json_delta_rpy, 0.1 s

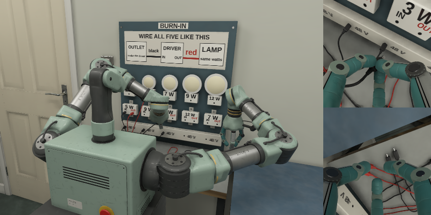R 509 -350 133, 12 -1 -99, -60 80 -8, 24, tips 0 -20 147, 17 10 147, -17 10 147. L 559 21 172, 71 26 -66, 66 -56 50, 4, tips 0 6 142, 11 -3 145, -12 -2 146. Base. Camera -505 -367 583, 91 32 -28, 34 -94 2

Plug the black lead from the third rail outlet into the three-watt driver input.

{"left": {"position": {"x": 12.1, "y": 0.9, "z": -0.5}, "rotation": {"roll": -1.0, "pitch": -1.5, "yaw": 1.2}, "grip": 0.05}}
